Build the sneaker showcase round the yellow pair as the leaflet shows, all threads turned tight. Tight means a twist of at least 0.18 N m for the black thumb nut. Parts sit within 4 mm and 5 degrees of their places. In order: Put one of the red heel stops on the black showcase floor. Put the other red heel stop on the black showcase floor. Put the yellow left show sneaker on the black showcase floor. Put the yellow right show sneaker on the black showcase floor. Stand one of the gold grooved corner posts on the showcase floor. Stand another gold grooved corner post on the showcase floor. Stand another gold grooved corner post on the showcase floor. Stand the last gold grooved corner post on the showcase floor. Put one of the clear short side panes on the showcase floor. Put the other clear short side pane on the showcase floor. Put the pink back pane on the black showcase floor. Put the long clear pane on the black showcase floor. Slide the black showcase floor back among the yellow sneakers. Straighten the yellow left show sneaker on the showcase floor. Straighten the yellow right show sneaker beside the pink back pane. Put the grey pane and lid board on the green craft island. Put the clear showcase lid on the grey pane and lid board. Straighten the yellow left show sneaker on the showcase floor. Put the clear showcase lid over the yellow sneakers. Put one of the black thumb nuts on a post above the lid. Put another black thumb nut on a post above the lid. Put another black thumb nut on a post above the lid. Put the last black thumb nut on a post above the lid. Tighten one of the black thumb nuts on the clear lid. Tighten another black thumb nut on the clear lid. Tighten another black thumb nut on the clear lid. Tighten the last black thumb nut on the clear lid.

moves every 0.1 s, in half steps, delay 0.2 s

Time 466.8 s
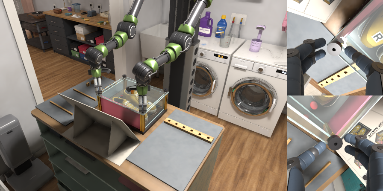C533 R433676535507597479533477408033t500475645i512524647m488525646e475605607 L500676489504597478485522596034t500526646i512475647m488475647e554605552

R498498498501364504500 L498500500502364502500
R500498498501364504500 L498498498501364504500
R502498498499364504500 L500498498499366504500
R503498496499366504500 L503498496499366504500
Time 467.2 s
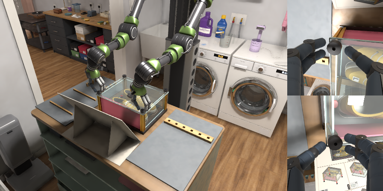C533 R432676534519598490586478454033t500475645i512524647m488525646e477609610 L500676489517598486424522562034t500526646i512475647m488475647e557608554

R502498498497368504500 L502498498499368504500
R502498498497384505500 L502498498497382505500
R502500500497406505500 L500498500497406505500
R502498500497442504500 L500498500497442504500
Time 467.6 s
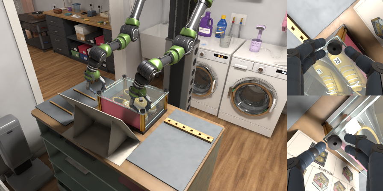C533 R433676534518598508589480542033t500475645i512524647m488525646e478612614 L500676488519598505405520476034t500526646i512475647m488475647e560612558

R502498502498472502500
L502498502500492500500
hold
R500498502
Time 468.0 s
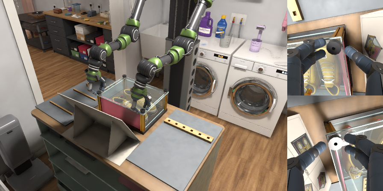C533 R433676533511599513563483576033t500475645i512524647m488525646e479614616 L499676487513599511424517438034t500526646i512475647m488475647e560614560

Rt500504500i500496500m500496500 L502500502t500496500i500505500m500505500
R502502502t500505500i500495500 L502502502t500495500i500506500
R502504502t500505500i500495500m500495500 L502504502t500495500i500506500m500506500
R502504502t500505500i500495500m500495500 Lt500495500i500506500m500506500
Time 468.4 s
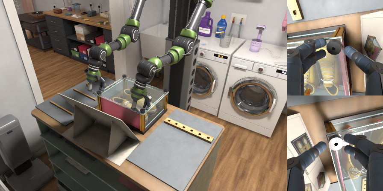C533 R433676533511599513563483576029t500477645i512523647m488523646e479614616 L500676488513598511424517437030t500524646i512477647m488478647e560614560

R502502502500504500500t500504500i500495500m500496500 L502502502500504500500t500499499i500502499m500501499
R501500504500522500500t500501500i500499500m500499500 L501500504500522500500t500496498i500504498m500502498
R499500504500546500500t500503498i500497498m500498499 L499500504500546500500t500493497i500507497m500505498
R499500506500578498500t500507497i500494497m500496498 L499498506500578500500t500490497i500509497m500507498
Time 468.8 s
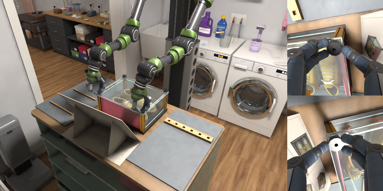C533 R433676533511599513564483575021t500481646i512519647m488518647e479614616 L500677488514598511423517438022t500520645i512481647m488482646e560614560

R499498506500604500500i500494498 L499498506500604500500
R501498506500620500500t500507498m500495499 L501498506500620500500i500509497
R501498506500626502500t500506498m500496499 L501498506500624502500t500494498m500504499
R500498508500626500500 L503498507500626502500t500493498m500505499
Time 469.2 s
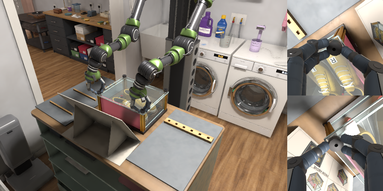C533 R433677534516598508588482544019t500482645i512518646m488518646e479613615 L499677488517598505405518473019t500518644i512481646m488484646e560613558

R502498509500626500500t500507498m500496499 L502498509502626502500t500492497i500510497
R503498507502626500500t500506498 L503498507502628500500
R505498507502628500500t500507498 L503498507502628500500
R505498505502628500500 L505498505500628500500
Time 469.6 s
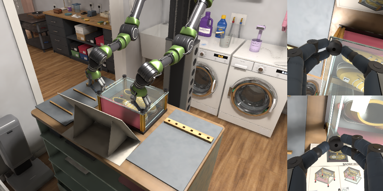C533 R433677535517598494594482470019t500482645i512518646m488518646e478610610 L500677489516598491413518547019t500518644i512481646m488484646e559609554

R505498505500626500500 L505498505500626500500
R505498505500626500500 L505498505500626500500
R505498505500626500500 L505496503500626500500
R507498504502626500500 L505496503500628498500
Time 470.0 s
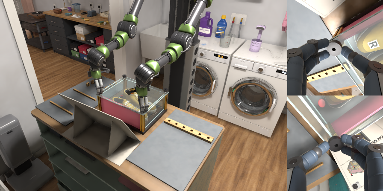C533 R433677535506598483537482409019t500482645i512518646m488518646e475604605 L500677489503598482481518597019t500518644i512481647m488483646e555604550

R507498504502626498500 L506498501500628498500
R506496501500626498500t500506499 L506498501500628498500
R506496501500628500500t500506498 L506498501500626498500
R506498501500628500500 L506496501498626500500
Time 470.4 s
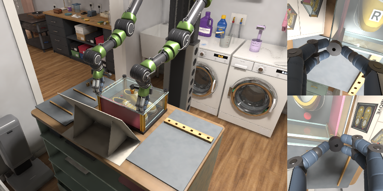C533 R434677535493598484462482409019t500482645i512518646m488518646e472600603 L501677489490598486554518582019t500518644i512481647m488483646e551599548

R506498501500628500500 L504498499498628500500
R504498499498626500500 L504498499498628500500
R504498499498626500500i500494498m500495498 L502498498498628500500
R502498498498626498500 L500498498498628500500
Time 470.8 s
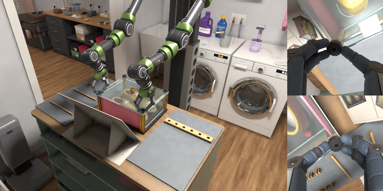C533 R434677534483598494409482463019t500482645i512518646m488518646e470601605 L501677488482598497596518521019t500518644i512481647m488484646e550601550

R502496498498628498500 L499498496496628499500
R500496498500628500500t500507498i500493498m500494498 L499498496496628499500
R500498500500626500500t500506499i500495499m500496499 L499498496496628501500
R498498500500626500500 L498496498498628502500
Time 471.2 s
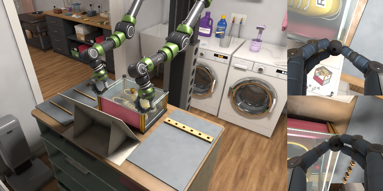C533 R434677534484598507409482538019t500482645i512518646m488518646e471606610 L501677488485598511583518447019t500518644i512482647m488484646e552605555

R498498500498626500500t500506498 L496498497498628502500
R498498500498626502500i500494498 L496498497498628502500
R498498502498624502500 L496496499497626504500
R500498502498610502500 L496496499497610504500t500494498i500508497m500504498
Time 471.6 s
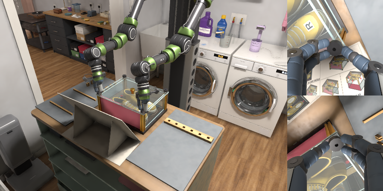C533 R433677533492598516453482586019t500482645i512518647m488518646e474611614 L501677488496598518530519407019t500518644i512482647m488484646e556611559

R500496502498588500500 L496496499497588504500t500493498i500509497m500505498
R500498502500554500500 L498498500498556502500t500492498i500510497
R502498502500526500500
hold
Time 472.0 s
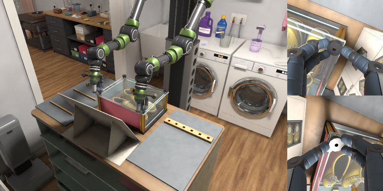C533 R433677533504598517523483596019t500482645i512518646m488518646e477614617 L500677488508598517460518410019t500519644i512482647m488484646e559614560

hold
hold
hold
hold
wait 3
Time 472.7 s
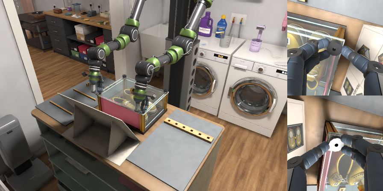C533 R433677533505598516529483594019t500482645i512518646m488518646e478614617 L500677487509598515454518413019t500518645i512482647m488484646e559614561

R502496500502478500500t500503499i500497499m500498499 L504494501500478500500t500496498i500505498m500503499
R504492501504454499500t500501500i500499500m500500501 L504490501502454498500t500499500i500501500m500501500
R506492501504420499500t500499500i500502500m500502500 L506490501504420499500t500501500i500498500m500499500
R508492502504394501500t500497500i500503500m500503500 L506492501504394499500t500502500i500497500m500497500
R507496504504380501500t500496500i500504500m500504500 L508496502504378501500t500504500i500496500m500496500
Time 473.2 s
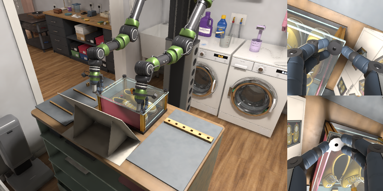C533 R433676533503598519513481597020t500482645i512519647m488518647e477614616 L500676487506598518469519407021t500520645i512481647m488483646e559614560

R507496504502374500500t500494500i500505500m500505500 L508496502504374501500t500504500i500496500m500495500
R507498505502372500500 L507498504502374500500i500497500m500496500
R505498505502372500500 L507498504502372500500t500502500i500498500m500496500
R505498507502372500500 L505498505500372500500
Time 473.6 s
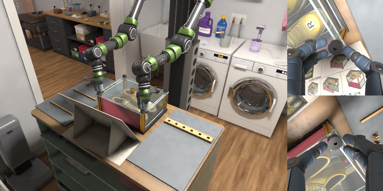C533 R434676534488598518445478581030t500476645i512523647m488523647e475611613 L501676488491598520539522411029t500523645i512477647m488479646e556611558

R505498507500372500500 L505498507500372500500
R503496507500372500500 L505496507500374500500
R502498509500374498500 L504498509500374498500
R500498508500374498500 L502496509500372498500
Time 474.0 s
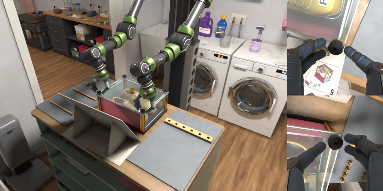C533 R434676534477597504404477517033t500475645i512524647m488524646e473607610 L501676488479597508591523465032t500525645i512476647m488476646e554607555

R500498508500374498500 L500498508502372498500
R498498508503372496500 L500498508502372498500
R499496506503372496500 L499498506503374496500
R499496504505372497500 L499498506503374496500
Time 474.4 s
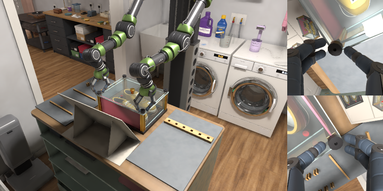C533 R434676535482597487420478445033t500475645i512524647m488524646e472605608 L501676489480598491589522540032t500525645i512476647m488476646e552604553

R499498504504376499500 L499498504505376497500
R499498504506390499500 L499496504505390497500
R499498504506410499500 L501498504506410499500
R499498504504444501500 L501498504504444499500
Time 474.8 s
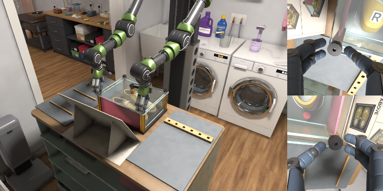C533 R433676535496598481481480404033t500475645i512524647m488524646e472602605 L500676489493598482537520591032t500525645i512476647m488476646e552602550

R501498504502474500500
L502496502500492500500
hold
hold
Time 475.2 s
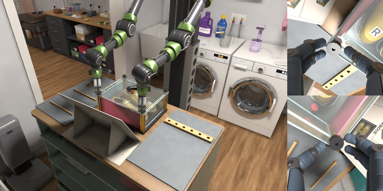C533 R433676535502598483513483402033t500475645i512524647m488524646e473602604 L500676489499599483506517598032t500525645i512476647m488476646e552601549

R504502503t500504500i500496500m500496500 L502502502t500497501i500505500m500503501
R506504501t500505500i500495500m500495500 L502504502t500496501i500506500m500504501
Ri500495500 L502504502t500496500m500504500
R504500503500504500500t500505500i500495500m500495500 L504500503500504500500t500494500i500505500m500506500
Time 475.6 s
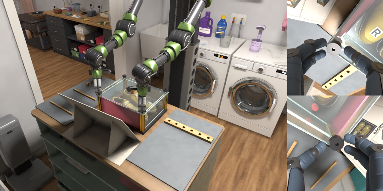C533 R433676535502599483513483402031t500475645i512524647m488524646e473601604 L500676489499599483505517598031t500524645i512477647m488476646e553601549

R504498503500522500500t500502500i500498500m500499500 L504498503500522502500t500497499i500502499m500502499
R503498505500546500500t500503499i500498499m500498499 L505498503500546502500t500495498i500503498m500504498
R505498503500578500500t500506497i500496498m500494498 L505498503500580500500t500492497i500506498m500507498
R505498503500604500500t500509496i500494497m500491497 L506496501500606500500t500490496i500507497m500508497
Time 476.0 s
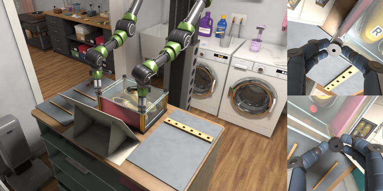C533 R434677535501599483506483402022t500480645i512518647m488520647e473601603 L500677489498598483513517598021t500519646i512482647m488480647e552600548

R506496501500620500500t500508497i500495498 L506496499500620500500i500507498m500508498
R508496502500626500500i500495498m500491497 L506496499500626500500
R506496501500628500500t500508498i500495499 L506496499500628500500m500508498
R506496501500628500500 L506496499498628500500
